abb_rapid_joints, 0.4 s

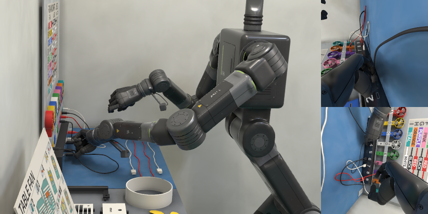R joints 10 26 -24 129 -7 -77 -23, 455 -232 140, 49 -58 -65, 77 64 1, 11, tips 17 28 106, 17 66 108, 6 44 74, -9 40 66, -21 39 60. L joints 52 15 -73 67 49 -21 -59, 606 -34 19, 76 -4 -65, 5 100 0, 0, tips 18 -37 106, 19 -54 107, 6 -43 73, -10 -40 66, -21 -39 59. Torso joints 339. Base. Camera 546 1599 601, -15 -96 -23, -99 14 6
T_ROB_R: MoveAbsJ [10.1,26.4,-24.2,129.1,-6.8,-77.3,-23.2], vmax, fine, tool0;
T_ROB_R: g_MoveTo 11.5;
T_ROB_R: Set_thumb [17.2,28.4,106.3];
T_ROB_R: Set_index [17.3,66.1,107.9];
T_ROB_R: Set_middle [6.4,43.6,74.3];
T_ROB_R: Set_ring [-9.5,40.3,66.0];
T_ROB_R: Set_little [-21.2,38.8,59.7];
T_ROB_L: MoveAbsJ [51.5,15.3,-72.8,66.9,49.4,-21.0,-58.6], vmax, fine, tool0;
T_ROB_L: g_MoveTo 0.0;
T_ROB_L: Set_thumb [17.6,-36.7,105.6];
T_ROB_L: Set_index [18.9,-54.2,107.1];
T_ROB_L: Set_middle [6.4,-43.2,73.3];
T_ROB_L: Set_ring [-10.1,-40.2,65.8];
T_ROB_L: Set_little [-21.5,-39.4,59.2];
Set_torso [339.3];
Set_base [0.0,0.0,0.0];

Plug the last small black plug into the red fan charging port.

T_ROB_R: g_MoveTo 11.6;
T_ROB_R: Set_thumb [17.0,27.8,106.3];
T_ROB_R: Set_index [16.9,66.1,107.8];
T_ROB_R: Set_middle [5.7,43.2,74.3];
T_ROB_R: Set_ring [-9.5,40.3,65.7];
T_ROB_R: Set_little [-21.0,38.8,59.7];
T_ROB_L: MoveAbsJ [52.6,14.9,-73.8,65.4,51.6,-20.3,-59.9], vmax, fine, tool0;
T_ROB_L: Set_thumb [17.6,-37.9,106.5];
T_ROB_L: Set_index [19.0,-56.5,107.9];
T_ROB_L: Set_middle [6.5,-43.2,74.6];
T_ROB_L: Set_ring [-9.8,-40.1,66.3];
T_ROB_L: Set_little [-21.1,-39.4,59.6];
Set_base [0.1,0.0,0.0];
